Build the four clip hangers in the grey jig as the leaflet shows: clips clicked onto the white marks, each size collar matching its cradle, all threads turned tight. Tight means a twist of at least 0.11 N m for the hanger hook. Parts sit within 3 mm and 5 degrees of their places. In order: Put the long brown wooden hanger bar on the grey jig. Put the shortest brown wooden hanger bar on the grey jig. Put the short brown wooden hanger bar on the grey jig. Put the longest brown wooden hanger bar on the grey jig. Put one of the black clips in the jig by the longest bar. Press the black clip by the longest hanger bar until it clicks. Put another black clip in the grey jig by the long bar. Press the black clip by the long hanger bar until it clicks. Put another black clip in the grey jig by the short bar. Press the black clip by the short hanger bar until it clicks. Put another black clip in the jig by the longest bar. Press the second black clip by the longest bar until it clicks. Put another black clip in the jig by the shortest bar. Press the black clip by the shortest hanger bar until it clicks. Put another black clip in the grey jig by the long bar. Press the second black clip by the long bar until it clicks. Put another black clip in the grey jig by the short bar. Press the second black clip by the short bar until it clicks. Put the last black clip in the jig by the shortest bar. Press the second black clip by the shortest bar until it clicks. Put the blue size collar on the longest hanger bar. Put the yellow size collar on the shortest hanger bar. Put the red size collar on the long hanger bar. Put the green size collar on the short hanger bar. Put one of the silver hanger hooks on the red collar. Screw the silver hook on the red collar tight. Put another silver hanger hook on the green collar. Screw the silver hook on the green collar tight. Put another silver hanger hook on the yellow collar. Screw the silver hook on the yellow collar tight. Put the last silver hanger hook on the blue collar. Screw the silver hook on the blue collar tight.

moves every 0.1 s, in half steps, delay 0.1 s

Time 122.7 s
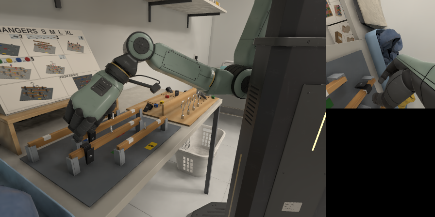C521 R451560358452585522470508405016t519531649i521581650m508551588r487549579e564532398

R491498503499480470500
R491498503497478470500m500501501
R491500503496478472500
R489500503496478473500
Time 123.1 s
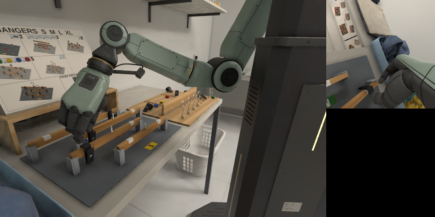C521 R450560359469594514489511401016t519531649i521581650m508552589r487549579e549527397

R491500501496476473500
R491498501494476473500
R491500503493478475500
R491502501493478477500
